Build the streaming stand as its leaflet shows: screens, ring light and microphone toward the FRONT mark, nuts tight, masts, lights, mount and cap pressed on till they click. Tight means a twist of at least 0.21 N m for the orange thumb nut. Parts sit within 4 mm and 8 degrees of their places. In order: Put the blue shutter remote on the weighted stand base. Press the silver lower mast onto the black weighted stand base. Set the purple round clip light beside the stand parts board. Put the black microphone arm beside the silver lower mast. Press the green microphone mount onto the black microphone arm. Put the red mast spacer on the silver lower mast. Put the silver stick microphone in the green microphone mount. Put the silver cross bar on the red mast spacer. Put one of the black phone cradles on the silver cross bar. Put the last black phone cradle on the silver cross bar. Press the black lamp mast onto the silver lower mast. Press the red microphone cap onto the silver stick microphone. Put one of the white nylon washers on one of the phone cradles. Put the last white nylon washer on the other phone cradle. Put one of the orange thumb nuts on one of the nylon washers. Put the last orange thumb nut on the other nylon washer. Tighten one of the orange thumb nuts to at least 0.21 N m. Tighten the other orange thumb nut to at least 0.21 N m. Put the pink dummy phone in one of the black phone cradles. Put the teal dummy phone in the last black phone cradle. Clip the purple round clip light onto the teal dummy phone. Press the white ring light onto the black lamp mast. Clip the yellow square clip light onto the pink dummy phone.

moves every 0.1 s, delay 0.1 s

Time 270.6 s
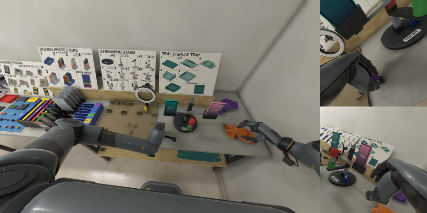C549 R608630315453581536480451585037t517520623i526573624m506573625r487540566e608589197 L502666334499600502491501400014t517472624i525441624m506441625r487460566e414591297 E506550

L500493500t505461481i498520491m500517491e498494504
L500486500t505464483i498521491r500500497
L500476500i498522490r500500497
L500465501r500500497
L500454501r500500497e492481508
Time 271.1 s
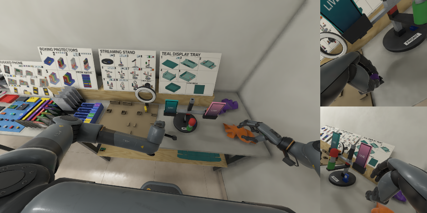C549 R608630315453581535480451585037t517520623i526573624m506573625r487540566e608589197 L502660334499600502491502400010t516467623i524442625m506441624r487460562e413588298 E506550

L500446501e493477510
L500441500r500499497e494477509
L500439500e495476509
L500438501e497475510
L500438501r500499499e500474511
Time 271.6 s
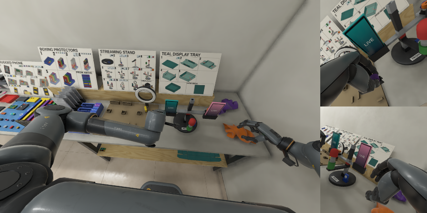C549 R608630315453581535480451585037t517520623i526573624m506573625r487540566e608589197 L502630334500600502491502400010t516468623i524442625m506441624r487459558e409577303 E506550

L502439502
L505440506500500501500
L511445513501501501500r500499499
L518453519502501501500
L523467524503500500500e525483516
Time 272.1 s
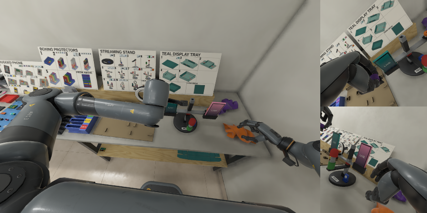C549 R608630315453581536480451585037t517520623i526573624m506573625r487540566e608589197 L505597336499600502491502400010t516468623i524442625m506441624r487458557e412564309 E506550

L525480526504500500500e526486514
L522493523
L517502517503501500500
L508508509
L502509503501500499500
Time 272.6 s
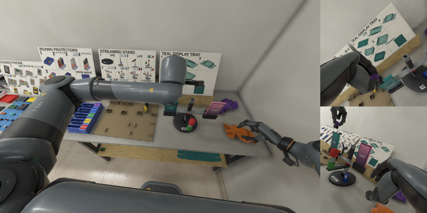C549 R608630315453581535480451585037t517520623i526573624m506573625r487540566e608589196 L517588348498600507490507401010t516468623i524442625m506441624r486457556e424558316 E506550

L499507500
hold
hold
hold
L499502501501498497500
